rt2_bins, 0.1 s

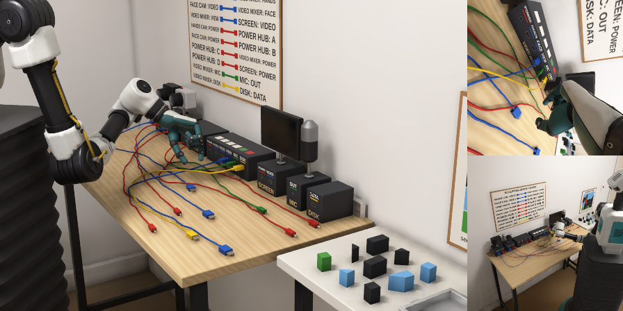R 340 -425 88, -39 -40 -83, 71 -70 0, 18, tips 15 24 124, 15 71 126, 6 43 74, -10 41 66, -22 39 60. Base. Camera -1139 -951 600, 92 25 -31, 26 -97 -3

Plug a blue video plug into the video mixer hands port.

0 128 133 122 128 128 128 207 128 128 128 128 128 128 128 128 128 128 128 128 128 128 128 128 128 128
